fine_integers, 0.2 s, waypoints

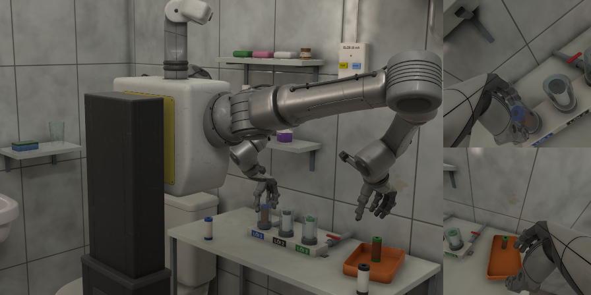R 454 -343 997, 7 38 -92, 99 -11 3, 58, tips 13 14 134, 25 88 135, 6 88 135, -11 88 132. L 555 112 890, 0 1 -100, -100 0 0, 57, tips 13 -14 134, 25 -87 136, 6 -87 136, -11 -87 132. Base. Camera -858 -1099 1458, 69 70 -19, 71 -70 1
45443,-34315,99721,-21278,-19212,-4514,5769,1261,1411,13386,2534,8788,13540,647,8811,13525,-1118,8829,13166,55529,11217,89033,-22187,22213,118,5685,1261,-1427,13421,2499,-8733,13565,628,-8730,13584,-1095,-8739,13157,0,0,0

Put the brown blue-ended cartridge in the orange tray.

45434,-34303,99729,-21281,-19212,-4510,5796,1266,1437,13380,2530,8824,13537,629,8816,13524,-1115,8846,13168,55481,11309,89161,-16188,26979,70,5675,1230,-1355,13422,2501,-8813,13566,628,-8715,13585,-1094,-8761,13158,-2,-5,1
